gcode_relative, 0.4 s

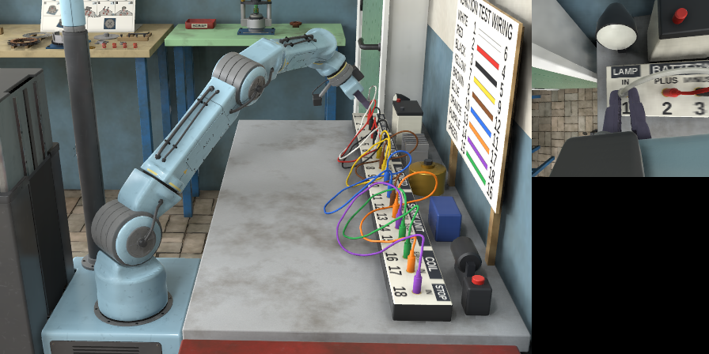R 584 507 67, 65 9 -76, 14 -99 0, 10. Base. Camera 412 -1302 597, -5 92 -38, 100 4 -1

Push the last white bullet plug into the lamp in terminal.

G91 G1 X-0.3 Y-0.4 Z-10.2 A0.0 B0.0 C0.0 S0.0
